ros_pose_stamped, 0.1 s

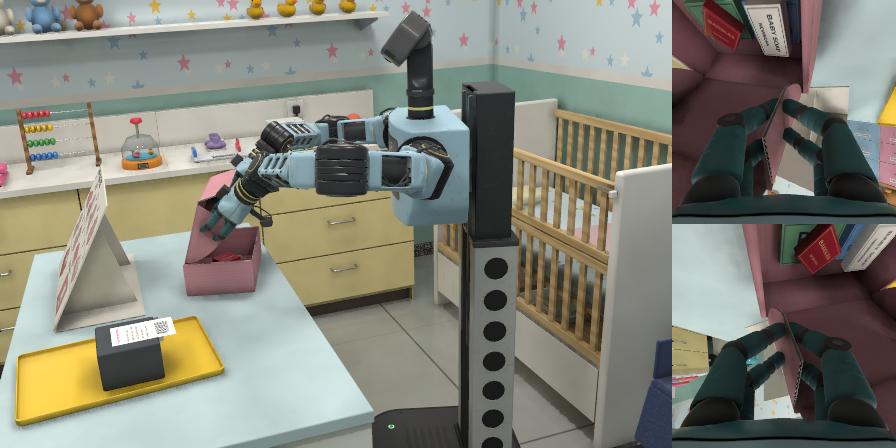R 558 -98 976, 68 28 -68, -14 96 25, 0, tips 19 -4 130, 19 8 131, -19 8 131, -19 -5 130. L 553 123 976, 67 -28 -68, 15 96 -25, 0, tips 19 5 129, 19 -8 131, -19 -8 131, -19 5 130. Base. Camera 246 1601 1481, 1 -95 -32, -100 1 -5
right_pose: {position: {x: 0.5585, y: -0.0984, z: 0.9765}, orientation: {x: -0.020, y: 0.917, z: 0.142, w: 0.371}}
right_gripper: {position: 0.0000}
right_thumb: {thumb_x: 0.0187, thumb_y: -0.0045, thumb_z: 0.1299}
right_index: {index_x: 0.0186, index_y: 0.0083, index_z: 0.1313}
right_middle: {middle_x: -0.0186, middle_y: 0.0078, middle_z: 0.1310}
right_ring: {ring_x: -0.0186, ring_y: -0.0050, ring_z: 0.1297}
left_pose: {position: {x: 0.5531, y: 0.1230, z: 0.9755}, orientation: {x: 0.021, y: 0.917, z: -0.145, w: 0.371}}
left_gripper: {position: 0.0000}
left_thumb: {thumb_x: 0.0186, thumb_y: 0.0046, thumb_z: 0.1292}
left_index: {index_x: 0.0186, index_y: -0.0081, index_z: 0.1312}
left_middle: {middle_x: -0.0186, middle_y: -0.0077, middle_z: 0.1308}
left_ring: {ring_x: -0.0186, ring_y: 0.0052, ring_z: 0.1296}
base: {forward: 0.0000, left: 0.0000, turn_left: 0.000}

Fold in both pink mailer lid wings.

right_pose: {position: {x: 0.5420, y: -0.0970, z: 0.9606}, orientation: {x: -0.057, y: 0.866, z: 0.166, w: 0.467}}
right_thumb: {thumb_x: 0.0186, thumb_y: 0.0141, thumb_z: 0.1194}
right_index: {index_x: 0.0186, index_y: -0.0229, index_z: 0.1102}
right_middle: {middle_x: -0.0186, middle_y: -0.0219, middle_z: 0.1101}
right_ring: {ring_x: -0.0186, ring_y: 0.0210, ring_z: 0.1121}
left_pose: {position: {x: 0.5399, y: 0.1259, z: 0.9576}, orientation: {x: 0.053, y: 0.867, z: -0.160, w: 0.468}}
left_thumb: {thumb_x: 0.0187, thumb_y: -0.0129, thumb_z: 0.1193}
left_index: {index_x: 0.0186, index_y: 0.0219, index_z: 0.1117}
left_middle: {middle_x: -0.0186, middle_y: 0.0216, middle_z: 0.1117}
left_ring: {ring_x: -0.0186, ring_y: -0.0201, ring_z: 0.1135}
